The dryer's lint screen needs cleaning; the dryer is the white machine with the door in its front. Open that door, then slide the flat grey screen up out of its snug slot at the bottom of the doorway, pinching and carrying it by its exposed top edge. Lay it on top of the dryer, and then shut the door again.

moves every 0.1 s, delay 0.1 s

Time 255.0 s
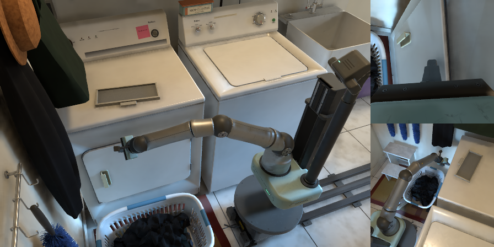C543 R412784501441568543475433570000e534722480

R524486474500500500540
R529484472500500500540
R533481470500500500540
R534480472501500500540
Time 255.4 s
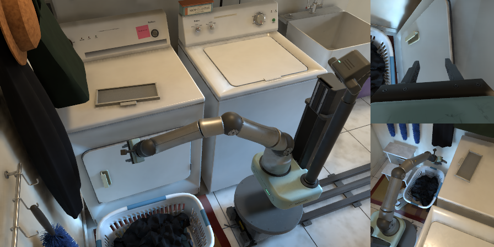C543 R423778489440567543475433570073e542712473

R535480474500500500530
R533481476
R527485479
R520489484
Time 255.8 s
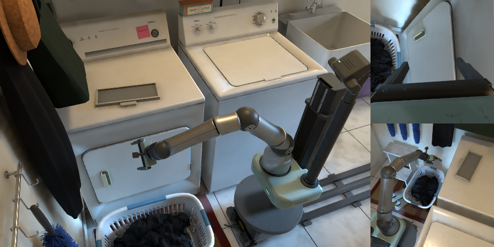C543 R438769477439567543476433570110e556700467

R511494493
R503498498
hold
hold
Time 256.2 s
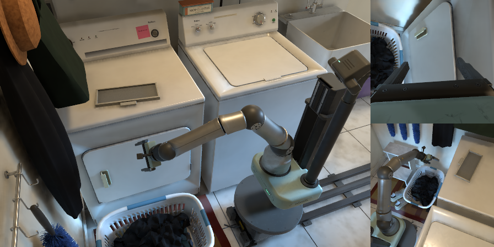C543 R442767475440567543476433570110e561697466

R500500500
hold
hold
hold
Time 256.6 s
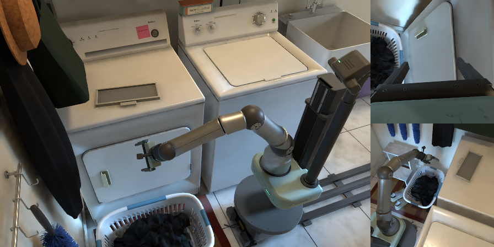C543 R442767475440567543475433570110e561697466

hold
hold
hold
hold
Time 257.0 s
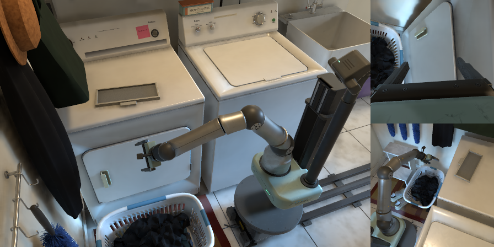C543 R442767475440567543475433570110e561697466

done
